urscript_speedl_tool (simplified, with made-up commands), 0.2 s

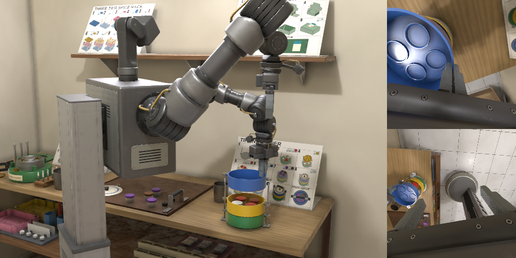R 237 200 1327, 0 100 0, -20 0 -98, 110. L 283 514 1695, 0 100 0, 92 0 38, 2. Camera 715, 0 19 98, 100 0 0

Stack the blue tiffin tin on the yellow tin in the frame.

right: speedl(in_tool([0.000, 0.000, 0.000, 0.00, 0.00, 0.00]), a=5)
right: rq_move(0)
left: speedl(in_tool([0.002, -0.003, 0.007, 0.00, 0.00, 0.00]), a=5)
left: rq_move(255)
